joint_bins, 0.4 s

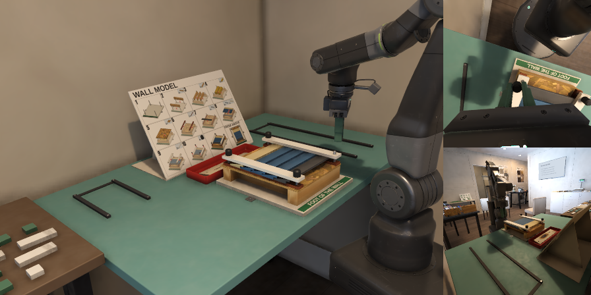R joints -1 -1 110 0 71 -36, 326 -63 128, 0 -1 -100, -60 80 -1, 18. Torso joints 298. Base. Camera -444 788 534, 80 -48 -36, -53 -85 -5

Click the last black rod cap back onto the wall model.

117 131 138 128 115 139 1 128 128 128 128
